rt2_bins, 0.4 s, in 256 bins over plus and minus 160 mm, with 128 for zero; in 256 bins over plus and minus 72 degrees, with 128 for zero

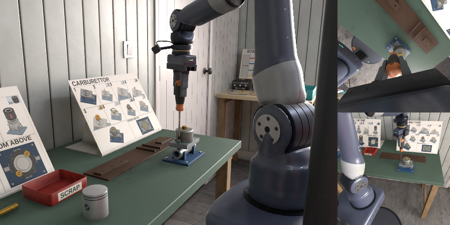R 447 -118 240, 2 2 -100, 93 -36 1, 31. Base. Camera -159 664 382, 63 -75 -21, -77 -64 0

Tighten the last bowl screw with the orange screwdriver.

0 128 129 128 129 128 39 204 128 128 128
